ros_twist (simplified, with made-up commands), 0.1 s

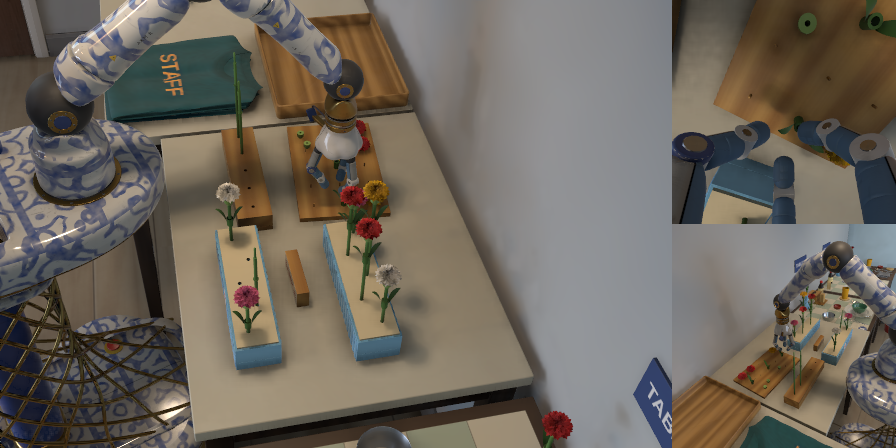R 519 -184 79, -1 0 -100, 91 -42 -1, 27, tips 0 -21 147, 18 11 147, -19 11 147. Base. Camera -184 -1195 1225, 40 57 -72, 84 -54 4

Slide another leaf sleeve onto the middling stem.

twist: {linear: {x: 0.002, y: -0.009, z: -0.008}, angular: {x: 0.00, y: 0.00, z: 0.00}}
gripper: {position: 0.027}
thumb: {thumb_x: 0.000, thumb_y: 0.000, thumb_z: 0.000}
index: {index_x: 0.000, index_y: 0.000, index_z: 0.000}
middle: {middle_x: 0.000, middle_y: 0.000, middle_z: 0.000}
cmd_vel: {linear: {x: 0.000, y: 0.000}, angular: {z: 0.00}}
